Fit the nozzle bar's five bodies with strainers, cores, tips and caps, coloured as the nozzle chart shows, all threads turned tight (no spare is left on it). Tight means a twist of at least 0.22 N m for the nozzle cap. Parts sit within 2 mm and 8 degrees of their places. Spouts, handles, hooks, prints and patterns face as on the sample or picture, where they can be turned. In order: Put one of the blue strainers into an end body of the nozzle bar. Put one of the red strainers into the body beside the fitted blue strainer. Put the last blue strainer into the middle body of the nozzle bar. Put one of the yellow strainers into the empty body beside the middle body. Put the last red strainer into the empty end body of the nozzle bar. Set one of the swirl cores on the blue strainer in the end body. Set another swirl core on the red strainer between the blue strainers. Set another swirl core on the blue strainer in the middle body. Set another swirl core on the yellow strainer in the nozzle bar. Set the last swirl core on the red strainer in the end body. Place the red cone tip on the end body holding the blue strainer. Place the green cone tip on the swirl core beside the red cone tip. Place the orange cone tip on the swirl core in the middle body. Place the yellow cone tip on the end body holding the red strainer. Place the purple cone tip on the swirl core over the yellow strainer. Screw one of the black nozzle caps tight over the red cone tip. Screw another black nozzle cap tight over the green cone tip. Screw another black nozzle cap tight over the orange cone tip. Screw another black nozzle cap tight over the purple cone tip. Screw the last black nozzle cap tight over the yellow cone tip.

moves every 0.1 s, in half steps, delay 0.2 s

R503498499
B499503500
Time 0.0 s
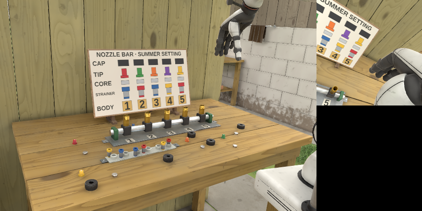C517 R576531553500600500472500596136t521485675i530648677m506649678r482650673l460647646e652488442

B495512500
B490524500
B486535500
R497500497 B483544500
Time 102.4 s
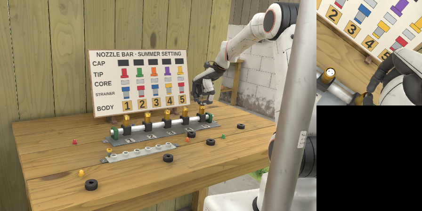C517 R557595570504600494447507585003t525548655i526581657m509564590r486560580l469560572e588497450

Ri500502500m500500501
Rt500498500i500503501
Rt500497500i499504501
Rt500498500
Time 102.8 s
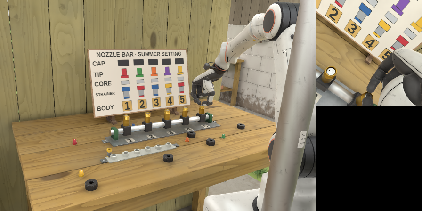C517 R557596570503600494447507585004t525547655i526581657m509564590r486560580l469560572e588497450

Rt500501500i499503501
Rt500501500i500502500
Ri500502500
Ri500503500m500499503r500499502l500499502
R501496498t500499500i500503500m500499508r500499505l500498505
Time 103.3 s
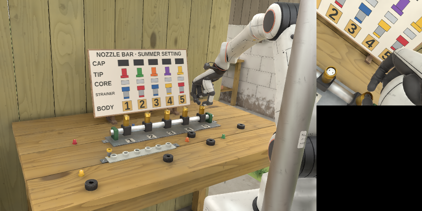C517 R557596570504600494447507585008t525546655i525585657m509564590r486560580l469560572e588497450

R499478497t500498500i500504499m500498510r500499505l501496506
R491460492m499499510r500498509l501498507
R462464477502496501500m499499507l500500505
R433480463501490503500m500500505r500499507l500500504
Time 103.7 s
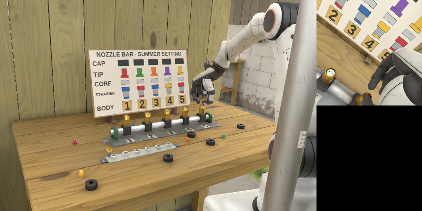C517 R557593570503600494447507585010t525545655i525589657m509562599r486559585l469556577e588497450

R414492452499488502500r500500503
R410496451500488500500r500500503l501500502
R409498448502488501500l501500502
R409498448501488503500
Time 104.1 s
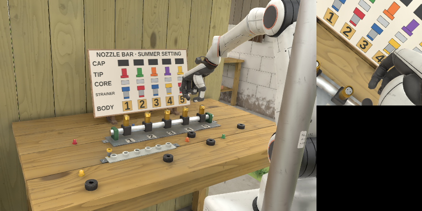C517 R542589562503600495441506581011t524544655i525590657m509562605r486557592l469556582e585495445

R409498448500488504500l500499501
R408500450500488504500l500499501
R411498449501488503500
R411498449501488503500
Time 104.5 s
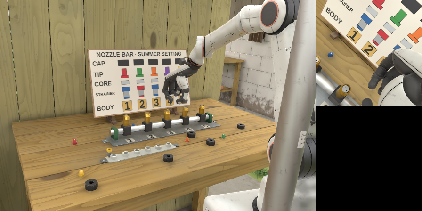C517 R521589551502600496434504575011t525544655i525590657m509562605r486557594l469556584e581493440

R410498451500486504500
R410498451500486504500
R410498451502488505500
R411498449503488503500
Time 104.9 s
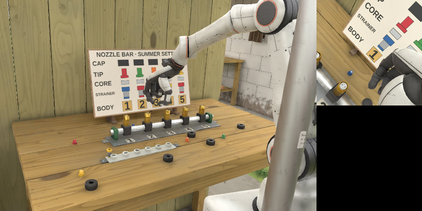C517 R501589541502600497427503568011t525544655i525590657m509562605r486557594l469555585e577493437

R411498449501488503500
R411498449500488504500
R410500451500488504500
R412500452500488504500
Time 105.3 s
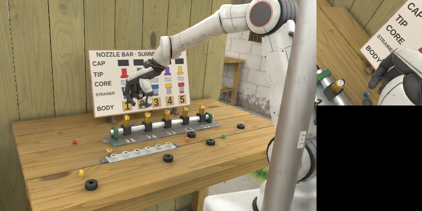C517 R478589528501600499420501560011t525544655i525590657m509562605r486557594l469555585e570494436

R410502451500488504500
R413508450502488505500
R415520450503488503500
R416530453501490503500
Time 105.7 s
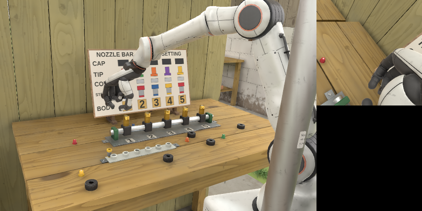C517 R460590519499600500416500554011t525544655i525590657m509562605r486557594l469555585e564496437

R417536456500490504500
R419540455500488504500
R425538457502490505500
R430536461502490505500
